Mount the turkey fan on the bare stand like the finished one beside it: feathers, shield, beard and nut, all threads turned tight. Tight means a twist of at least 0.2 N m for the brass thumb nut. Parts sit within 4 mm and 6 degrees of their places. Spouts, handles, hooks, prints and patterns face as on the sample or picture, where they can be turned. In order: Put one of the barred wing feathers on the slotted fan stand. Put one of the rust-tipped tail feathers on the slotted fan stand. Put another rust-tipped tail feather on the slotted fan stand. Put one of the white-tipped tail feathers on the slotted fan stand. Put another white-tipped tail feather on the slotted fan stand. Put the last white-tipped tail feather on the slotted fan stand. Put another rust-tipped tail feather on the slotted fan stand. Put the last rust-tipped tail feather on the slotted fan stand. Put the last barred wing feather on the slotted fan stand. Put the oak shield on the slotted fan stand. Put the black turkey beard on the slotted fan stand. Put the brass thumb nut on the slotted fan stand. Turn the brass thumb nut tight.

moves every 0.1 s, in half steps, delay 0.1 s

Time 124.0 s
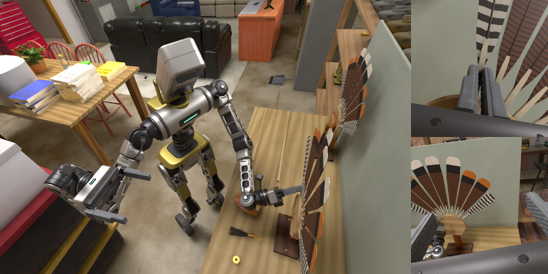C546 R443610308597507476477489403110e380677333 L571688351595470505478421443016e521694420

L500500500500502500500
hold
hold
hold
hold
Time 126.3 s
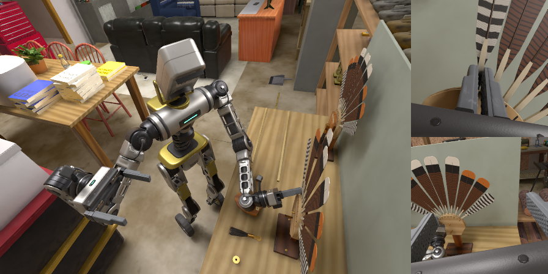C546 R443610308597507476477489403110e380677333 L570689350595470504478421443006e521694420

hold
L500500500
hold
hold
hold
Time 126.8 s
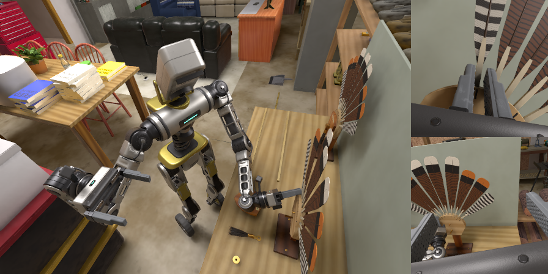C546 R443610308597507476477489403110e380677333 L570689350595470504477421443013e520694419

hold
R509518497502504507500 L486500506
R523540495504508514500 L470498514
R538564493508512521500 L459500518501504503500
R549584490510514528500 L456504520502510507540
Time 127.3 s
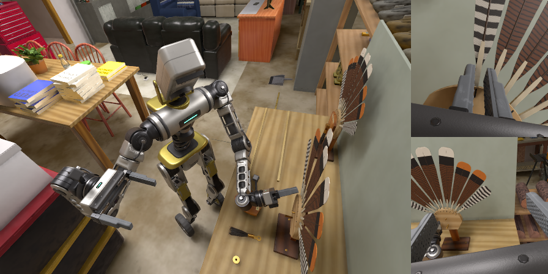C546 R447616307595514473474490404110e379678334 L566689352595470504478421443013e520696421

R555596492511514531500 L463510518505520512540
R554598494512512529500 L475514513505526516540
R555598499510510526500 L479516512507530519511e520524561
R556598503510508526500 L480518510507532519500e522518562
R556596507511504525500 L479520512505532518500
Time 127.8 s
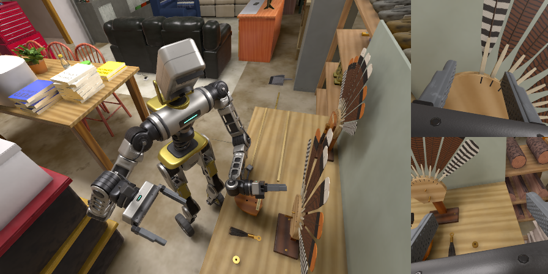C546 R462643305584542465466492406110e376678337 L557692356597484481476421444057e522704435

R556594509510502520500 L479520512504532520500
R555594511510498516500e521512494 L477522512506532521500
R556592514510496514500e531522495 L477522514506532521500
R557592518509492511500e534526498 L476522516504532520500
R558590523509490511500e537532503 L477524518503532522500
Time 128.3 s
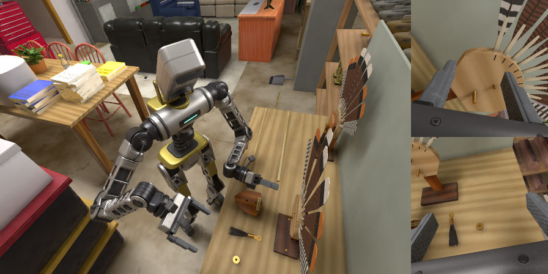C546 R478669308575559471467495406110e379679335 L551698360587504451475419447057e527707452

R557590525508486509500 L476526517503532522500
R559590527506484506500 L473526519503530522500
R557590531505480504500 L472528521503530522500
R556586535504478501500 L472528521502532521500
R556586537502476501500 L472528523502532521500
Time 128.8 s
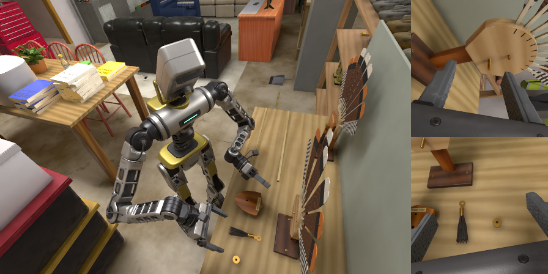C546 R496696316575565489485500401110e391691338 L543706366563524426477415453057e535703473

R553584538500474500500 L469530526502532521500
R543566530501478498500 L468534528502532521500
R530544524501484498500 L468536528499532523500
R515522513499490497500 L465536531499532523500
R505508504 L464538533500532521500
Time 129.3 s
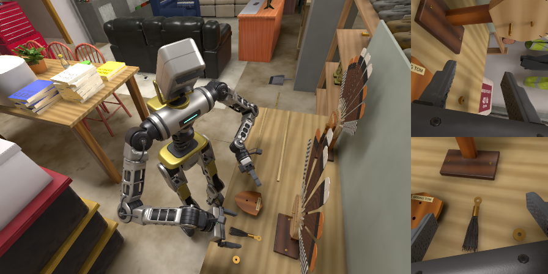C546 R506712324576565502502500400110e397696341 L535714373535534413481411458057e541695487

R500500500500500500500 L462540534498532520500
L463544538495532522500
L461548542493534521500
L458550545494534519500
L455556551493534517500
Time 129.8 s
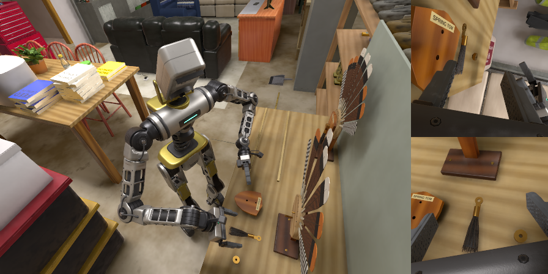C546 R506712324577564502503500400110e397696342 L525726384500534406487407466057e542686501

L453562554491534516500
L461556551492528512500
L473542538491520508500
L486522519
L494506506
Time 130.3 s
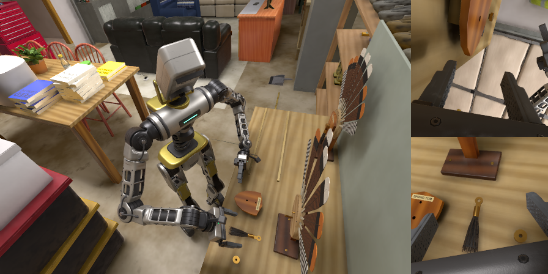C546 R506712324577564502503500400110e397696341 L516740396474526407491403476057e523692511

hold
hold
L498504487
L495510471
L489516455
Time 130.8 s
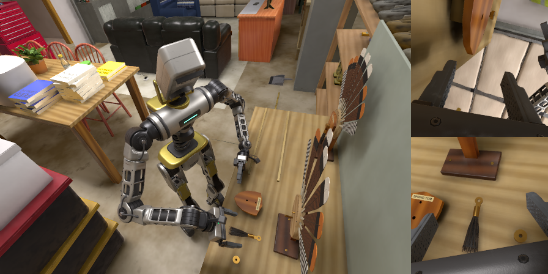C546 R506712324577564502503500400110e397696342 L515741395474526407491403476057e522693511

L488520446
L489516448
L489512455
L489512461
L491510468
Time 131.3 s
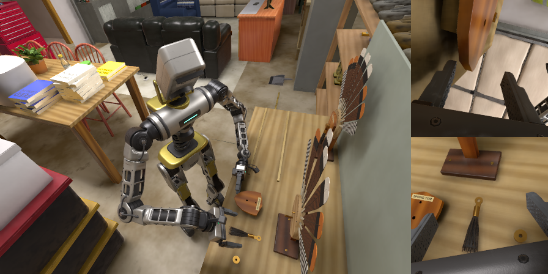C546 R506712324577564502503500400110e397696341 L511745381474526407491403476057e524701499

L493506475
L495504484
L498502493
L501502498
hold
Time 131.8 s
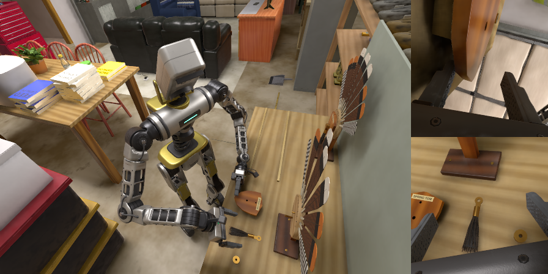C546 R506712324577564502503500400110e397696342 L510747376474526407491403476057e524703494

L500500500500500500460
L500500500500500500460
L500500500500500500460
L500500500500500500483
hold
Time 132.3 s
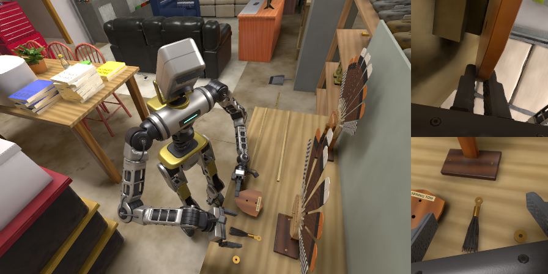C546 R506712324577564502503500400110e397696342 L510747376474526407491403476011e524704494

hold
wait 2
L500490500
L500476500
L501462498499500497500
L503456499497500495500
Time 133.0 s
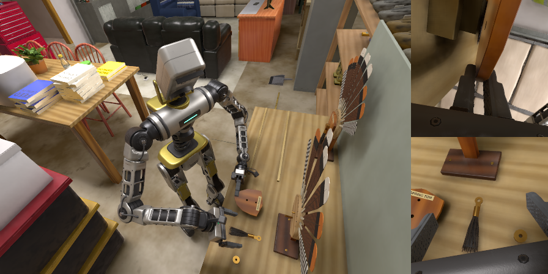C546 R506712324577564502503500400110e397696342 L510744376474526407491404475012e526702494

L507460492493502489500
L509468484489504482500
L514478477485504474500
R500496500 L519484474482506471500
R496480505503500499500 L521488475481506469500
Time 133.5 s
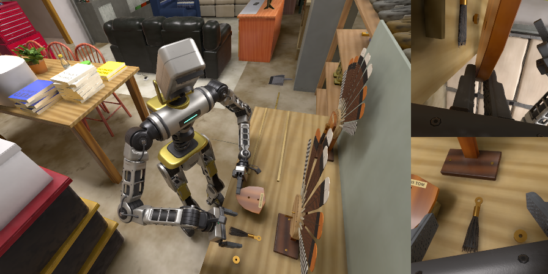C546 R506712324577564502503500400110e397696342 L512735373475522406477404483012e530700493

R494458511504502495500 L521486473481504467500
R496434520505506485500 L523488474483504467500
R500418525504508474500 L526488472483504469500
R509428526501508469500e490520526 L526488471483504469500
R516446522498510466500e495530536 L526488471483504467500
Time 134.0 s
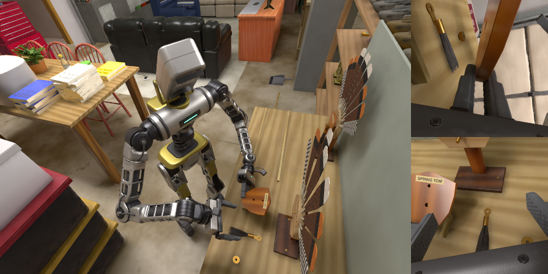C546 R505698328583555501499503400110e394695342 L518732366475513404449414501012e523707488

R520462517497510463500e495534542 L531488470481504467500
R520470515497508463500e497534547 L531488470481504467500
R520476515497508463500 L531488470483504469500
R521480513494508465500 L535488469483504467500
R516486509494506473500 L536490467483504467500
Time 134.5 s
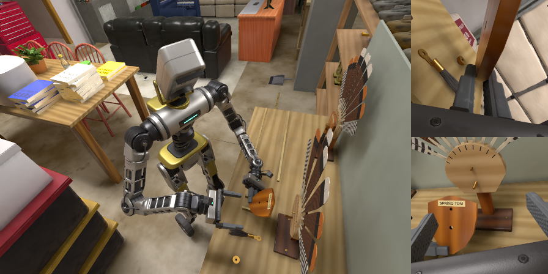C546 R510687332597524492492502400110e394704354 L526729357474504404426435517012e519711477

R511492506498504480500 L538490468483504467500
R505496504499502489500 L540490467483504467500
L540490467483504467500
L540490467483504467500
L543490465485502468500
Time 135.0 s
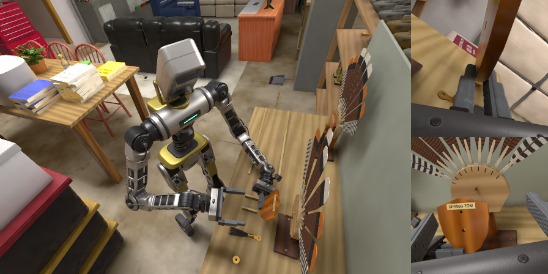C546 R513685334599509488488500401110e395708360 L537726348470496405411464530012e521711463

L545492464485502468500
L546494466485504468500
L536494472487504475500
L525494481491500482500
R500500500 L514496490495500490500
